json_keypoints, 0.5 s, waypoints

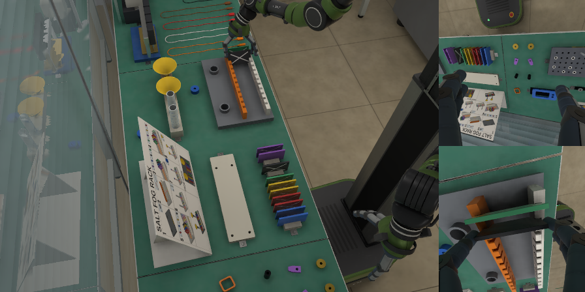R 338 -655 94, 0 20 -98, -98 20 4, 101, tips 0 -57 145, 12 53 147, -12 69 147. L 367 338 372, 10 -26 -96, 24 94 -23, 126, tips 0 75 145, 12 -74 147, -12 -74 147. Base. Camera 807 560 1299, -17 -54 -83, -95 30 0
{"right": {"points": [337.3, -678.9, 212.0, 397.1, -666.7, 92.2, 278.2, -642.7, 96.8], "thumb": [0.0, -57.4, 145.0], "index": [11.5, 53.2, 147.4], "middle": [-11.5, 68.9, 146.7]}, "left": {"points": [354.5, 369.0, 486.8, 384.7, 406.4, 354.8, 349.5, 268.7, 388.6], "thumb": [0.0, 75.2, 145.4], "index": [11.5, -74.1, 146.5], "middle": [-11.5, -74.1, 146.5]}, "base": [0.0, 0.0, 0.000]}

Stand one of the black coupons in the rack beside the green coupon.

{"right": {"points": [337.8, -677.8, 210.9, 404.5, -667.0, 90.7, 271.3, -640.2, 96.1], "thumb": [0.0, -70.4, 144.0], "index": [11.5, 63.7, 146.9]}, "left": {"points": [354.0, 369.0, 486.9, 384.2, 406.5, 355.0, 349.0, 268.8, 388.7]}, "base": [0.0, 0.1, 0.000]}
